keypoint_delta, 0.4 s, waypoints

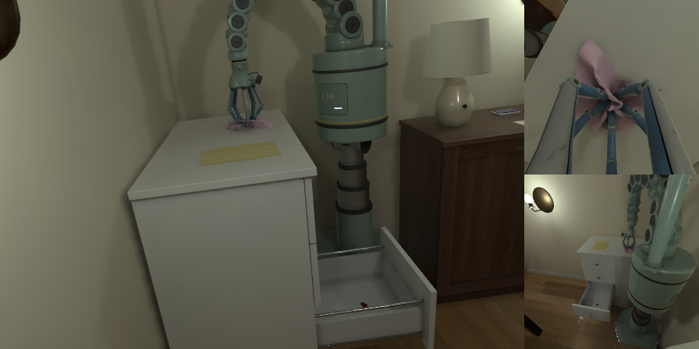R -87 292 1321, 0 100 0, -98 0 17, 12, tips 0 -16 186, 11 -3 184, 6 8 183, -6 9 183, -10 -3 183. Camera 910, -4 35 94, 99 12 0

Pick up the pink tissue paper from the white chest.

R500502500488500502511500498t500515498i484505497m490487497r510487497l516505497
